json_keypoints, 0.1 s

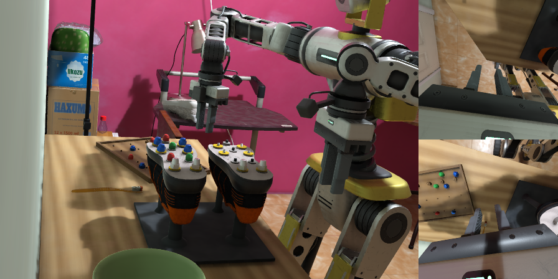R 309 -244 967, 0 0 -100, -32 95 0, 30. L 330 359 1047, 0 0 -100, -14 -99 0, 30. Base. Camera 892 1043 1350, -41 -87 -28, -91 39 12
{"right": {"points": [308.4, -243.8, 1087.1, 316.7, -267.1, 967.1, 300.6, -220.0, 967.1]}, "left": {"points": [330.0, 359.2, 1167.1, 326.6, 333.7, 1047.2, 333.7, 383.6, 1047.0]}, "base": [0.0, 0.0, 0.000]}

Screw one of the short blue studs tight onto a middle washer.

{"right": {"points": [306.6, -293.7, 1057.1, 319.3, -316.1, 937.3, 294.6, -272.9, 936.9]}, "left": {"points": [329.9, 359.1, 1167.0, 326.5, 333.8, 1047.1, 333.6, 383.7, 1047.0]}, "base": [-0.1, 0.0, 0.000]}
